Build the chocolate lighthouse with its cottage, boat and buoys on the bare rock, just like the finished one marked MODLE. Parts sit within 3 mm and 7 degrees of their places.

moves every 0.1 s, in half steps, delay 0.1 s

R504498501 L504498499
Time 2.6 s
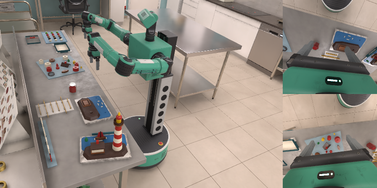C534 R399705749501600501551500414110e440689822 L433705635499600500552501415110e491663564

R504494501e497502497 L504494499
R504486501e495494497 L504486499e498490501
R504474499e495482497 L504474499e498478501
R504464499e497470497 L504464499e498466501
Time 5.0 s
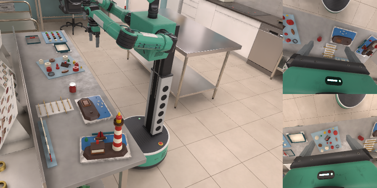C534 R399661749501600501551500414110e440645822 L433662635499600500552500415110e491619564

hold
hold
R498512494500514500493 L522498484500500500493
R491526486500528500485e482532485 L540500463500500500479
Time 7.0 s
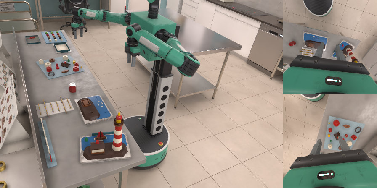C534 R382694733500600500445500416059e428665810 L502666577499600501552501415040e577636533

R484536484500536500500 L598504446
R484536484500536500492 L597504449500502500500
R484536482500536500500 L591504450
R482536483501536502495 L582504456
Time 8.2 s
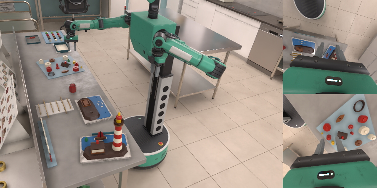C534 R369719722501600500401501486038e421680797 L536669558500600500552500414040e622648553

R484536484500536500500
R484536484500536500500
R484536482501536502500
R484536482501536502500
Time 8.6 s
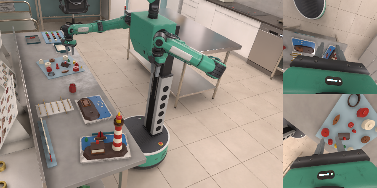C534 R365727718501600500401501514038e420685792 L536669558500600500552500415040e622648553

R482536485500536500500
R482536485500538500500
R482536483500538500500
R484536482500536500500
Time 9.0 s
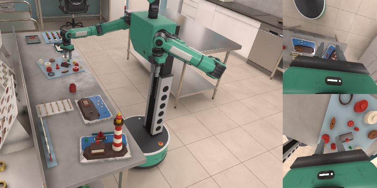C534 R361736714501600500409501541038e419690786 L536669558500600500552500415040e622648553

R484534482498536501500
R484536484501536502500
R484536484501536502500
R485536486500532500500
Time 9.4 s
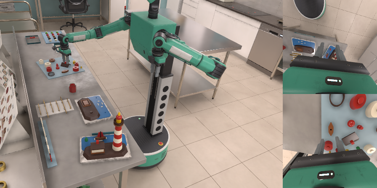C534 R357744710501600501424500565038e419695780 L536669558500600500552500415040e622648553

R491534492500520500500
R497528497e506518485
R500516500
R503504501498500501500
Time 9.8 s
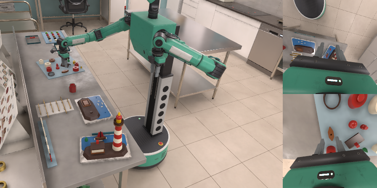C534 R355751708501600500432500573038e419699775 L536669558500600500552500415040e622648553

hold
hold
R501500502
hold
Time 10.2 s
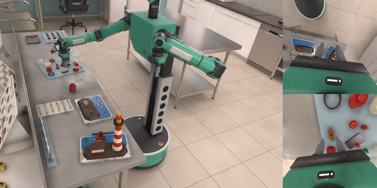C534 R355752708500600500432501574038e419700775 L536669558500600500552500415040e622648553

hold
L503496503
hold
hold
hold
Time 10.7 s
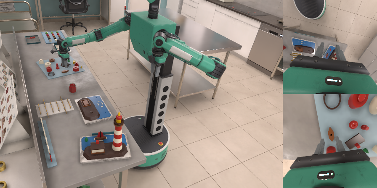C534 R355752708500600500432500574038e419700775 L536668558500600500552500415040e622648553

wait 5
R503496503
hold
hold
hold
R497516505
R494534508501502502500
